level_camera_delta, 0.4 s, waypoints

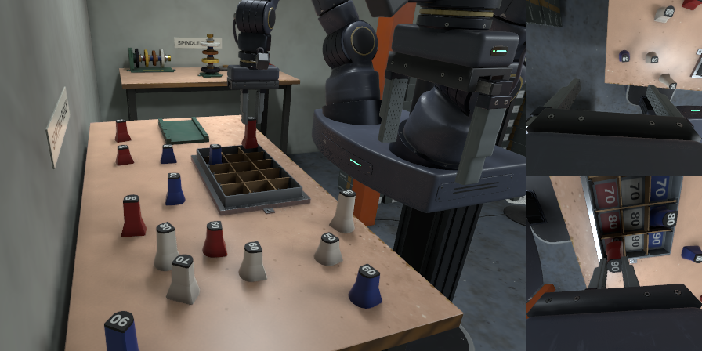R -16 255 901, 0 100 -1, -95 0 -32, 22. L 177 135 388, 0 100 0, -35 0 94, 110. Base. Camera 364, 2 41 91, 100 -5 0

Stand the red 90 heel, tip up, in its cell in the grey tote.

R503500502500496500478 L500500500 B500500500
